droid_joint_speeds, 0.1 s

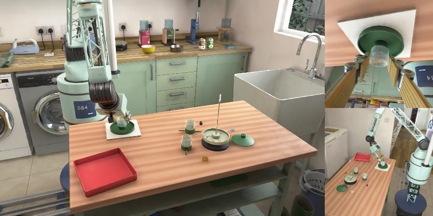R joints -6 46 119 25 57 9, 475 169 72, -63 28 -72, -41 -91 0, 47. Torso joints 164. Camera 1647 1 703, -85 28 -44, 31 95 0

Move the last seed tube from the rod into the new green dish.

[-0.01, 0.01, -0.01, 0.00, 0.01, 0.01, 0.76, 0.000]
